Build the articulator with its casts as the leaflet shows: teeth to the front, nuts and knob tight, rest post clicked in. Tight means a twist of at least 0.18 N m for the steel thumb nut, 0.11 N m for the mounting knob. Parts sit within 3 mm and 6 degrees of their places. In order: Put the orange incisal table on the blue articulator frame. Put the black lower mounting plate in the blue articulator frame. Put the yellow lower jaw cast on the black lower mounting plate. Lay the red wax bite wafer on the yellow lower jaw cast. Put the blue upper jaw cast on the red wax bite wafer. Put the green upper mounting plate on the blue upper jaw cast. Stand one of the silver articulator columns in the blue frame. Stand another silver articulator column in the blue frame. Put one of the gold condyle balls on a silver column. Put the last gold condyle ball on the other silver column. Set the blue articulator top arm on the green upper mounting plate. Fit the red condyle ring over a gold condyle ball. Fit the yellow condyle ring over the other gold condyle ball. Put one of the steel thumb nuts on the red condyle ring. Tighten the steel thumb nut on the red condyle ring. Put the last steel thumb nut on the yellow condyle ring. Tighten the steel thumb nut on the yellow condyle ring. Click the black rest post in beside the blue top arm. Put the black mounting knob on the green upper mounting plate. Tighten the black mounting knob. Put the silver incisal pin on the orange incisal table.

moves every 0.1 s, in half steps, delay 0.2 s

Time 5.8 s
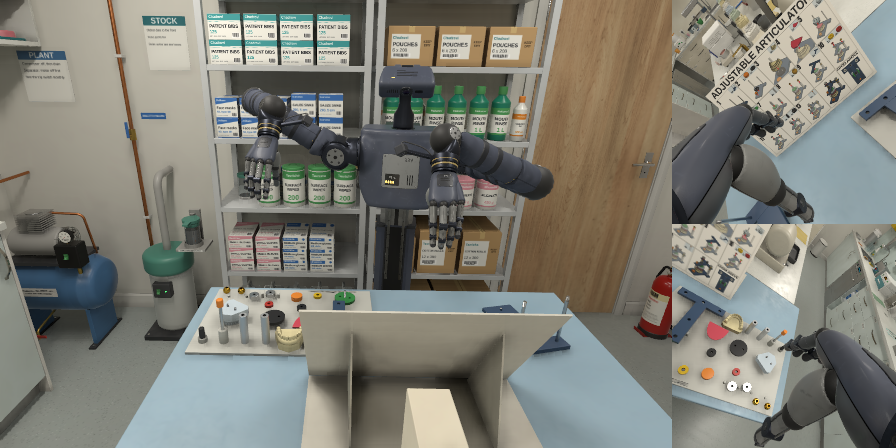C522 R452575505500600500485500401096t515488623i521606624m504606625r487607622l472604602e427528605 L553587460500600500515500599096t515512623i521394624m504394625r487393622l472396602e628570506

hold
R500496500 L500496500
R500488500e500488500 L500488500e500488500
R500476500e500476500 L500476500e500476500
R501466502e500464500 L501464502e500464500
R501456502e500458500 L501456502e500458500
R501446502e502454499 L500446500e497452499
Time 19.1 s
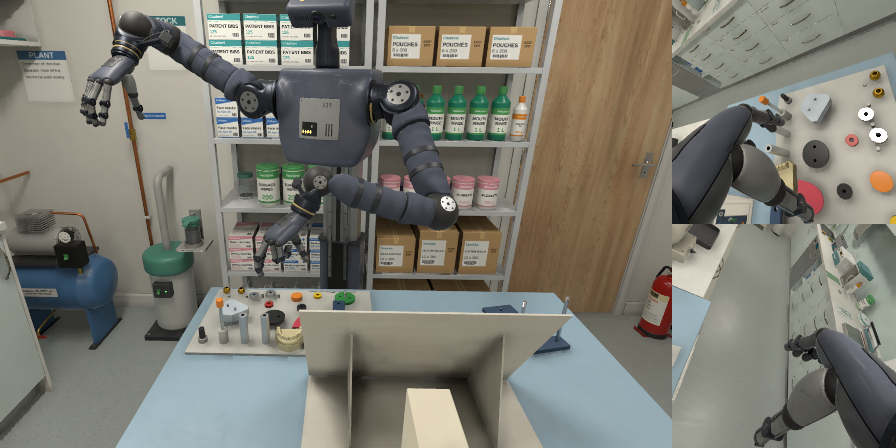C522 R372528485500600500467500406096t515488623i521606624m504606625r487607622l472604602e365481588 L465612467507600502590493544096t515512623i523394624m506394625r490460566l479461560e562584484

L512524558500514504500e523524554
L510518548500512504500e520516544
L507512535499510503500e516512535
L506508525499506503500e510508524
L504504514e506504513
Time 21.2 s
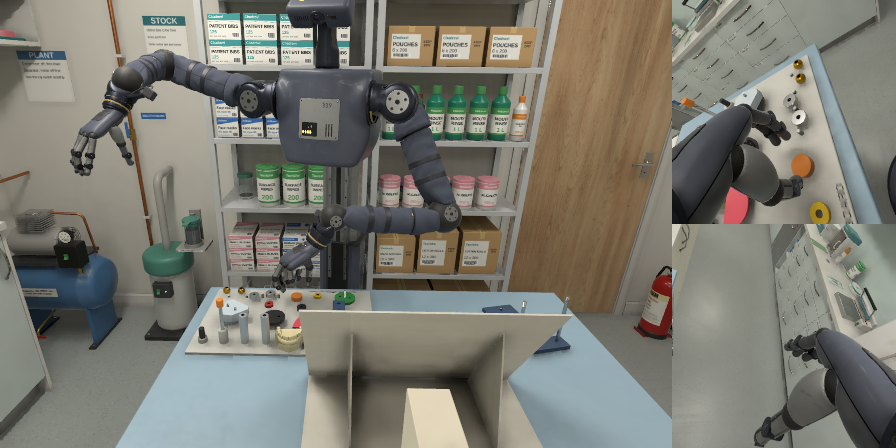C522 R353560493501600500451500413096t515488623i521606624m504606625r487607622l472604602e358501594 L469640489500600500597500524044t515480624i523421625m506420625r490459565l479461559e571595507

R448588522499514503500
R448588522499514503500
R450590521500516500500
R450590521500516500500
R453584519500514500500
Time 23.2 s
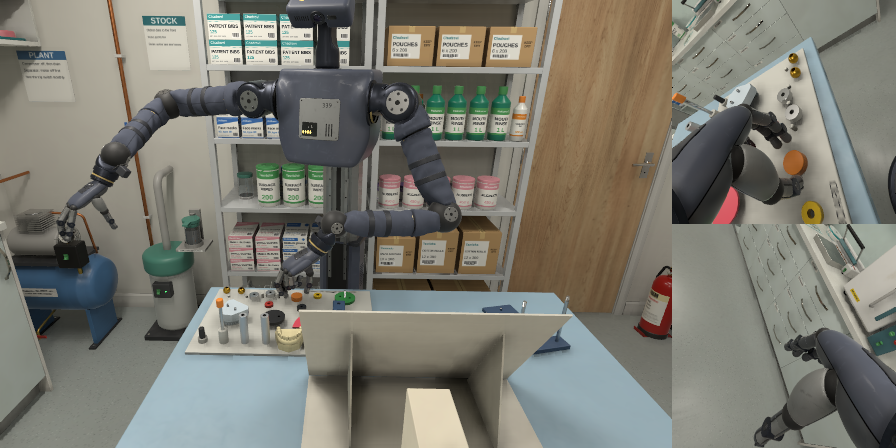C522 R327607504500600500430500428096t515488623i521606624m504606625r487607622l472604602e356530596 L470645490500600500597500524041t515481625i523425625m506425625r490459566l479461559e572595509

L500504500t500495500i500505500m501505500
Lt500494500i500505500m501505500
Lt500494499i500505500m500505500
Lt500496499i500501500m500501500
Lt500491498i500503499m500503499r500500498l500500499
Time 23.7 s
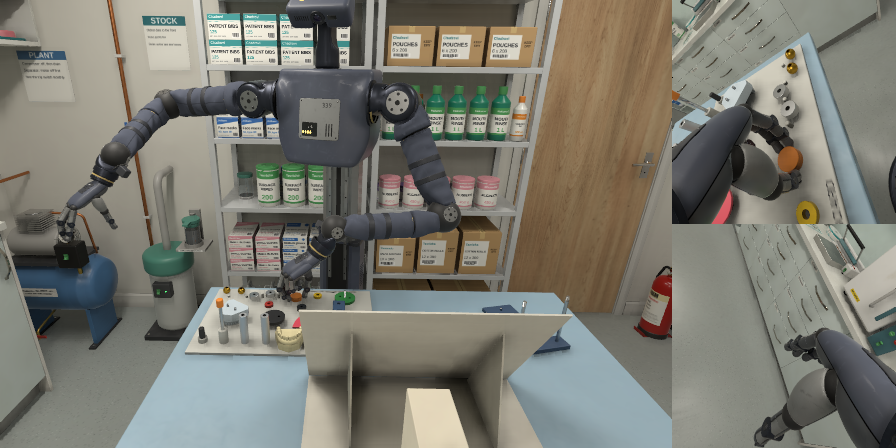C522 R327607504500600500430500428096t515488623i521606624m504606625r487607622l472604602e356530596 L470647490500600499597501524028t515475625i523432625m507432626r490459566l479461559e572595510

Lt501485496i499506498m500506497r500500497l501500497
Lt501484496i499507498
L500496500t501484496i499508498m499508497r500500497l501499497
L500492500r500500497
L500484500l500500498
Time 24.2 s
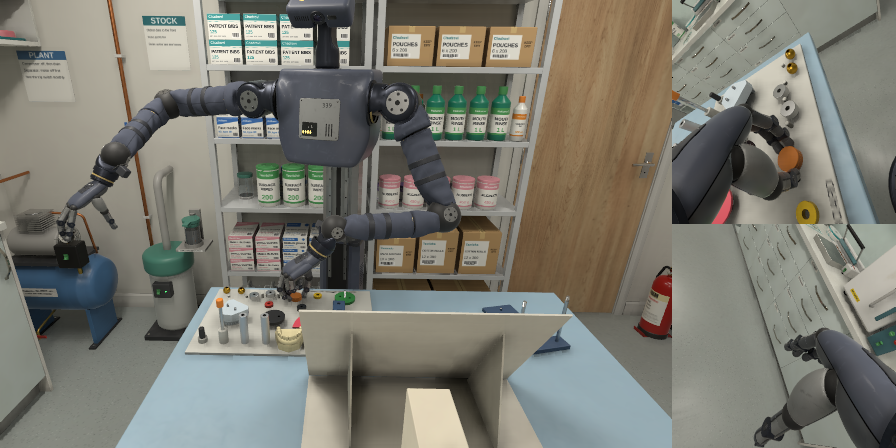C522 R327607504500600500430500428096t515488623i521606624m504606625r487607622l472604602e356530596 L470647490500600499597501524025t515473625i524433625m507433625r490460564l479461557e572595510

L500476500r500500497l500500498
L502472499
L502472499r500499497l500499498
L500476500
L498482501
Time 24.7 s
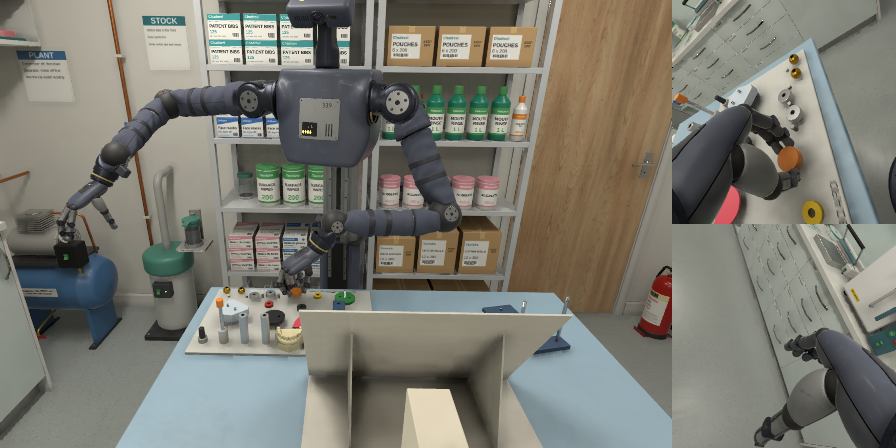C522 R327607504500600500430500428096t515488623i521606624m504606625r487607622l472604602e356530596 L470643490500600499597501524025t515473625i524433625m506433625r491460559l479460554e572595509

L500490500t502485496r499499499l500499498
hold
L500500500
Lm500507498r500499499
L500498500
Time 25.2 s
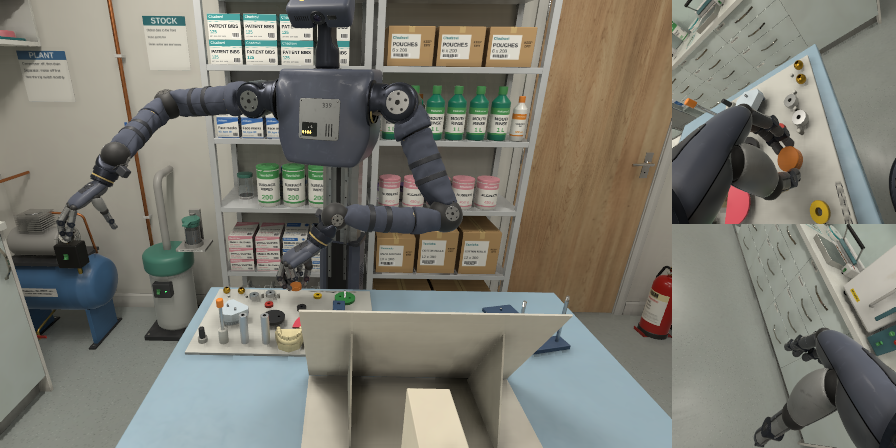C522 R327607504500600500430500428096t515488623i521606624m504606625r487607622l472604602e356530596 L470639490500600499597501524025t516473625i524433625m506434625r490458557l478458551e572594508

L507486496500502500500
L518474491500506500500
L539466479500512500500
L562466467500520500500
L582470457502526499500
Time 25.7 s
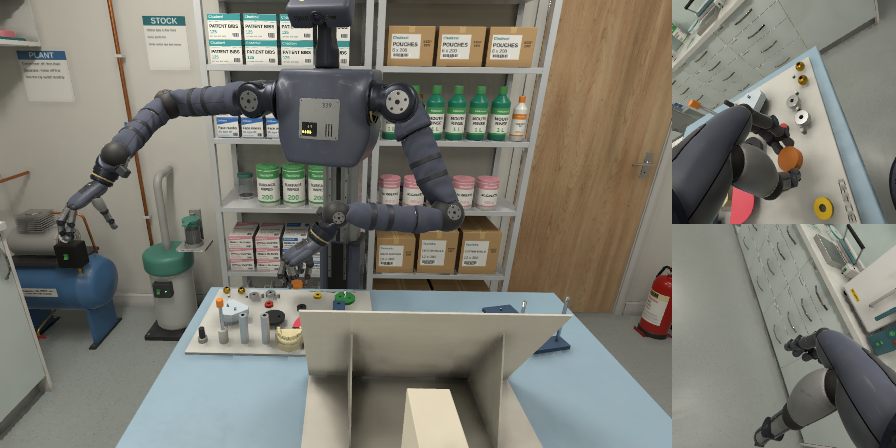C522 R327607504500600500430500428096t515488623i521606624m504606625r487607622l472604602e356530596 L470637489500600499597501523025t516473625i524433625m506433625r490457556l478458551e574593506

L593474453503530501500
L599480454501532502500
L602486457500534500500
L605488462502534499500
L605490464502534499500
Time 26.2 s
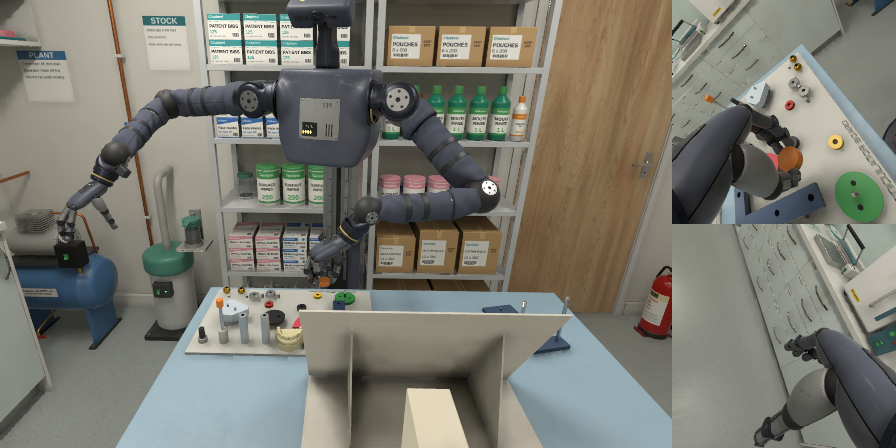C522 R327607504500600500430500428096t515488623i521606624m504606625r487607622l472604602e356530596 L490629479499600500600501502025t516473625i524433625m506434625r490457556l478458551e593574496

L605492469500536500500
L607496472500536500500
L610498477503536501500
L609500483503536501500
L609500487500538500500
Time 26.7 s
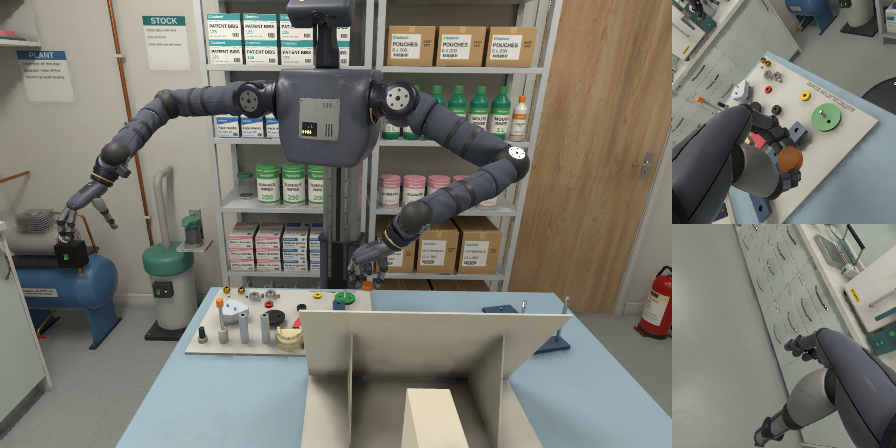C522 R327607504500600500430500428096t515488623i521606624m504606625r487607622l472604602e356530596 L520626469500600499595500467025t516473625i524433625m506434625r490457556l478458551e606554497

L610502489499538498500
L612504495501536497500
L610508501502536499500
L611508505500538500500
L610510508500538500500
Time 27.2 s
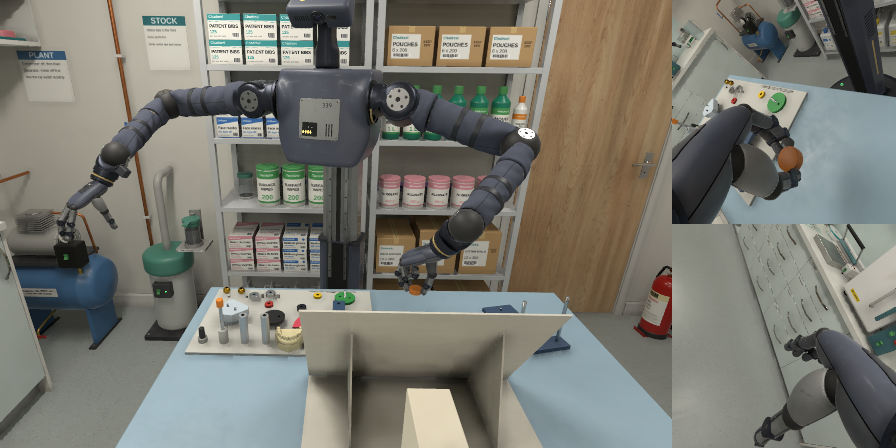C522 R327607504500600500430500428096t515488623i521606624m504606625r487607622l472604602e356530596 L550626465500600500579501438025t516473625i524433625m506434625r490457556l478458551e612544500

L611512512501536497500
L609516518501536497500t500485496i498509498
L607520522499536498500
L604522525500534500500
L599526529502532499500
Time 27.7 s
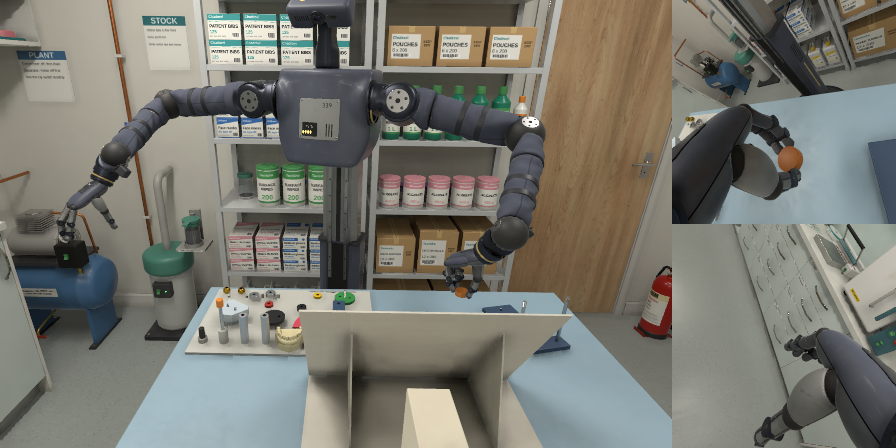C522 R327607504500600500430500428096t515488623i521606624m504606625r487607622l472604602e356530596 L576629467500600501557501418025t516473625i524433625m506434625r490457556l478458551e615538503

L592532528501530497500
L573536524499524498500
L551538518499518498500
L528534511
L509526504
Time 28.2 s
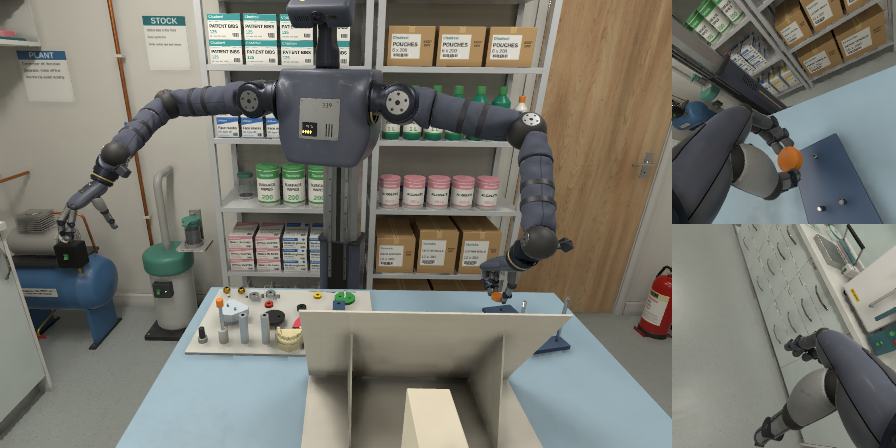C522 R327607504500600500430500428096t515488623i521606624m504606625r487607622l472604602e356530596 L604637474500600501529501404025t515473625i523433626m506433625r490457556l478458551e616536505

L503516501500502500500
L500508500
L500502500
hold
hold
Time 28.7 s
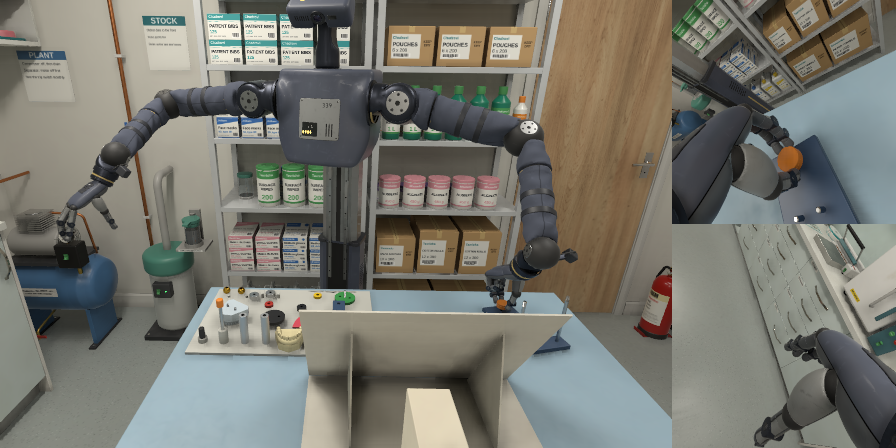C522 R327607504500600500430500428096t515488623i521606624m504606625r487607622l472604602e356530596 L608643476500600501524501403025t515473625i523433626m506433625r490457556l478458551e615541505

L497500499
L496500500
L497500502499500498500
L498500501
L498502501
hold
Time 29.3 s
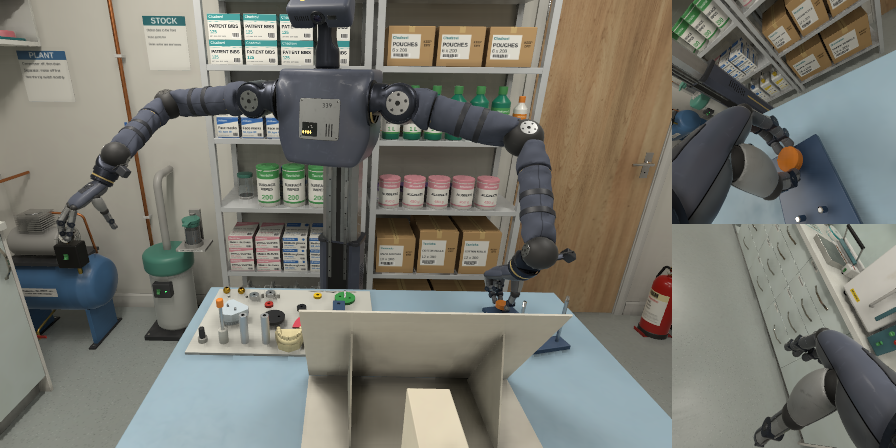C522 R327607504500600500430500428096t515488623i521606624m504606625r487607622l472604602e356530596 L607643476501600500524500403025t515473625i523433626m506433625r490457556l478458551e615540505

L500502500
L500504500
L500506500
hold
L501504502
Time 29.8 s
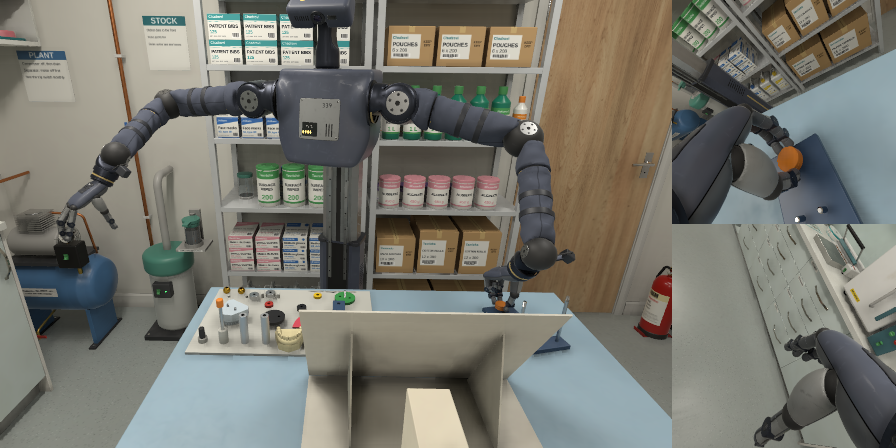C522 R327607504500600500430500428096t515488623i521606624m504606625r487607622l472604602e356530596 L607644476501600500524500403025t515473625i523433626m506433625r490457556l478458551e615541505

L500506500
L500508500
L500508500
hold
L500502500
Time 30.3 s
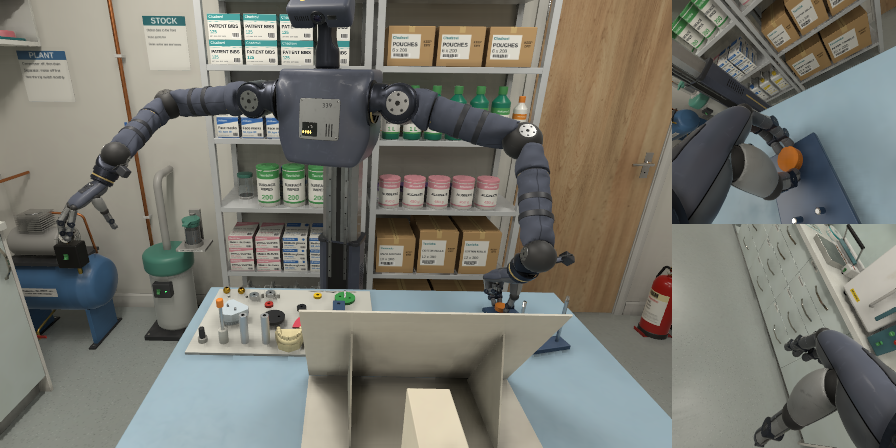C522 R327607504500600500430500428096t515488623i521606624m504606625r487607622l472604602e356530596 L607645476501600500524500403025t515473625i523433626m506433625r490457556l478458551e615542504

hold
hold
L500500500t500493499i500505499m500504499
L500498500t499500500i500501500m500501500
L500496500t500501500i500498500m500498500
L499494498t500502500i499497500m500497500
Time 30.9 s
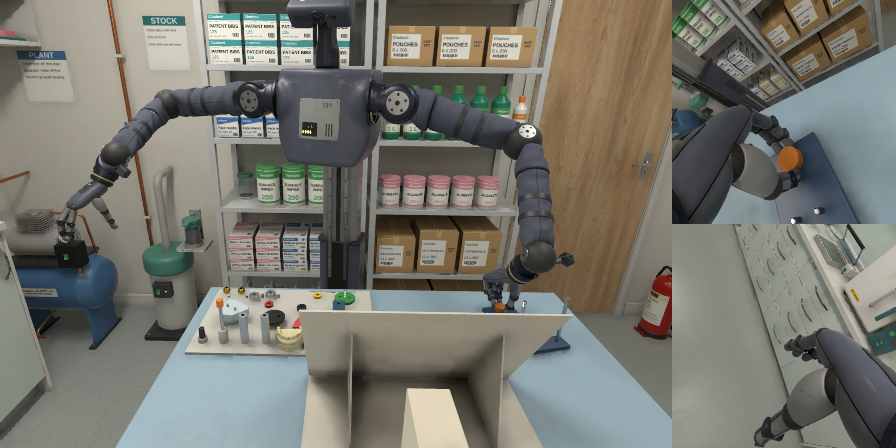C522 R327607504500600500430500428096t515488623i521606624m504606625r487607622l472604602e356530596 L607646476501600500524500403026t515474625i523433626m506433626r490457556l478458551e615543504

L492482495500498500500t500503500i500496500m500496500
L480470491t500507500i500493500m500493500r500501502l500501501
L458464481500496500500t500514500i500486500m500486500r500503503l500502505
L436464468500494500500t500521500i500480500m500480500r500502506l500501504
L416466462501492502500t500519499i500482499m500482499r500501504l501502504
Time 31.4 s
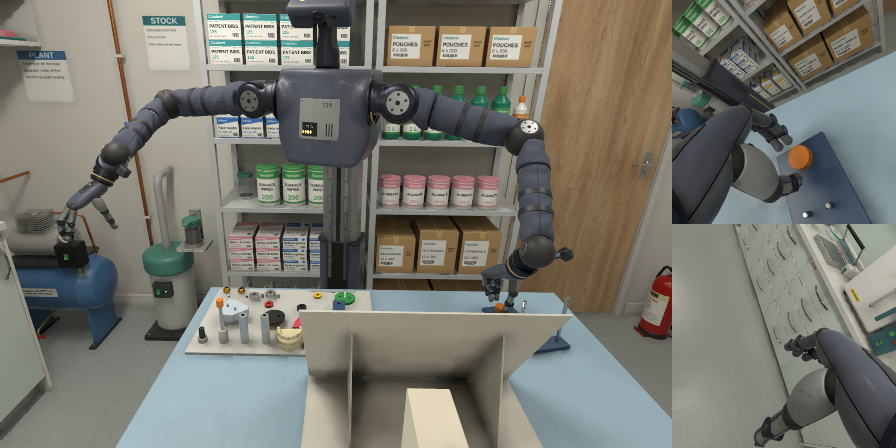C522 R327607504500600500430500428096t515488623i521606624m504606625r487607622l472604602e356530596 L605642475501600500525500403035t515478625i523427626m506428626r490458556l478458551e615540504

L404470458500490500500l501501504
L397474457500490500500r500500502l501501504
L393478459500490500500r500500502e474534469
L393480462500488500500r500500502e470538469
L392482465500488500500r500500502e466544471
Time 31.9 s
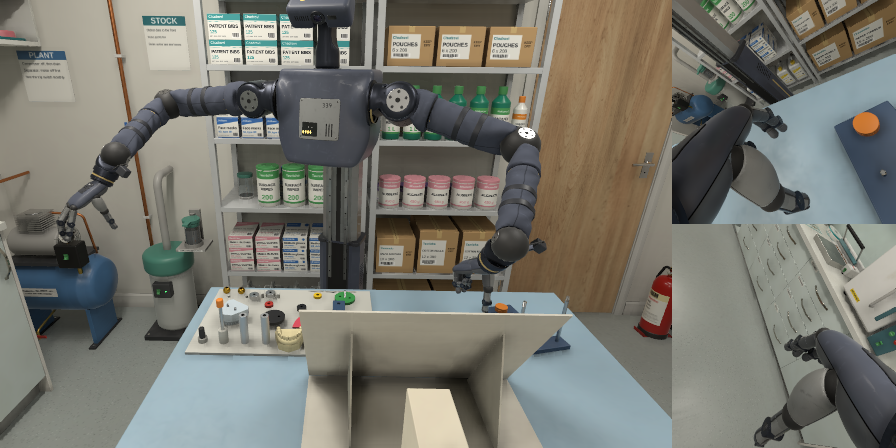C522 R327607504500600500430500428096t515488623i521606624m504606625r487607622l472604602e356530596 L580633464501600501533500406081t515501624i523405625m506405625r490460563l479461558e612545501

L391486470501490502500r500500502e461544467
L389488471500490500500e458540465
L388490474498488501500e453542465
L387490480498488501500
L387490484500488500500
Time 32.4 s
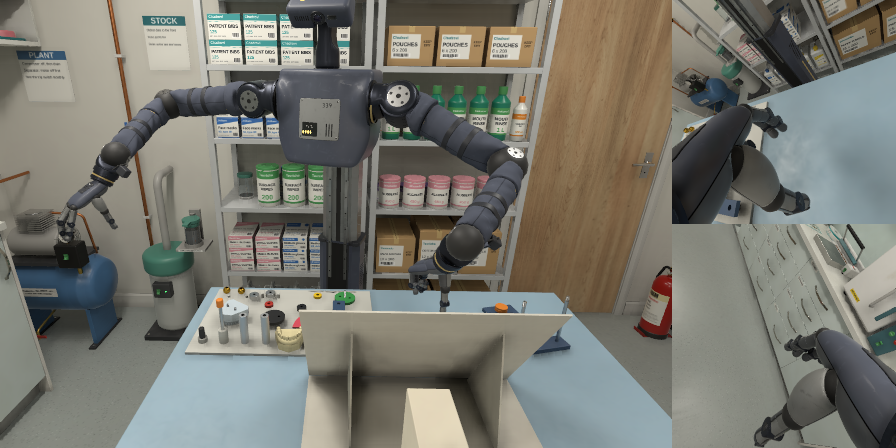C522 R327607504500600500430500428096t515488623i521606624m504606625r487607622l472604602e356530596 L551629456501600501542500409082t515502624i523405625m506405625r490460566l479461559e602556492

L386492485500488500500
L386496490499488503500
L386496494498488501500
L387498499500488500500
L386498501500488500500
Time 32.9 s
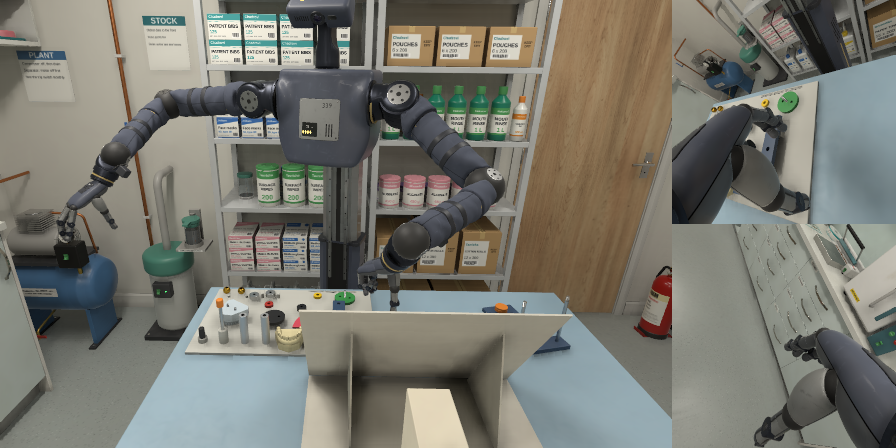C522 R327607504500600500430500428096t515488623i521606624m504606625r487607622l472604602e356530596 L521627452500600501552500415082t515502624i523405625m506405625r490460566l479461559e587567483

L386502506498488501500
L385504511498488501500
L386506516498490501500
L387508517498490501500e424516487
L390514523499488503500e425514492
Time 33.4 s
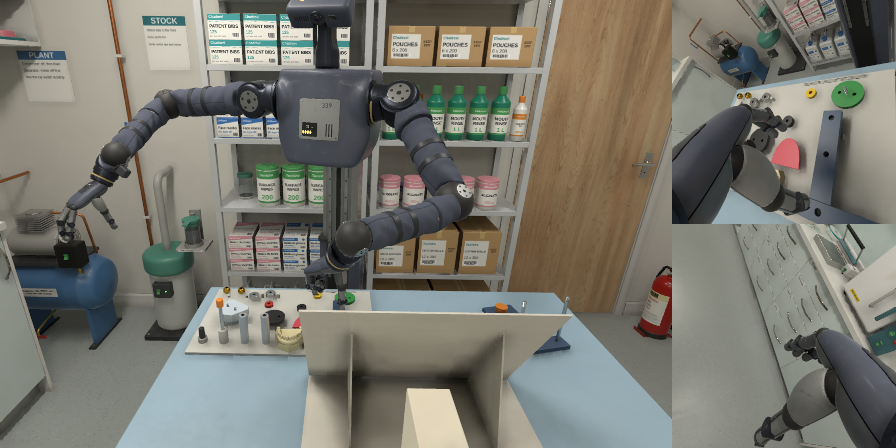C522 R327607504500600500430500428096t515488623i521606624m504606625r487607622l472604602e356530596 L490628454501600501561500421082t515502624i523405625m506405625r490460566l479461559e567574477

L395520527501488502500
L406526527500490500500
L421532524498492501500
L449532517498494501500
L475528508
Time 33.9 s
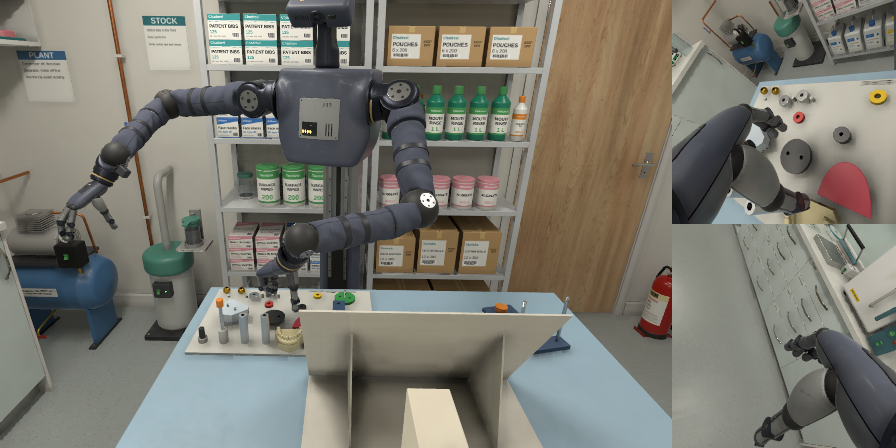C522 R327607504500600500430500428096t515488623i521606624m504606625r487607622l472604602e356530597 L465632460501600501568500427082t515502624i523405625m506405625r490460566l479461559e547579476

L494516501
hold
hold
L501500502
hold
